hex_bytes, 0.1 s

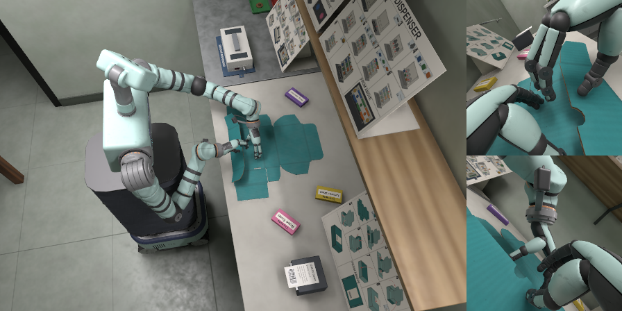R -27 1472 862, 54 82 17, 79 -57 24, 28, tips 13 20 104, 18 60 106, 4 61 105. L 17 1511 880, -20 97 -15, -46 4 89, 81, tips 13 11 103, 18 -89 104, 4 -90 105. Base. Camera 1526, -4 87 49, 100 4 0

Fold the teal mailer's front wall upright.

80080080080080080061B80080080080080080080080080080080080080080080017F800800800800800800800800800800800800
